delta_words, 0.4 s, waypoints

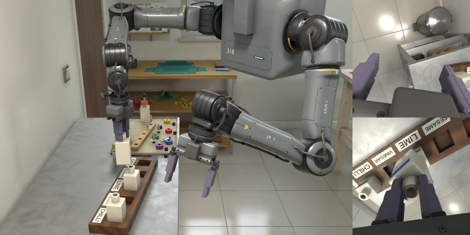R -197 531 1190, 0 100 0, 49 0 87, 25. L 23 498 809, -27 94 -20, -89 -17 42, 94. Camera 1640, 0 36 93, 100 1 0

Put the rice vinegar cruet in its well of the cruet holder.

R right 8 down 34 near 79 cw 8 close 25 L right 0 tipaway 0
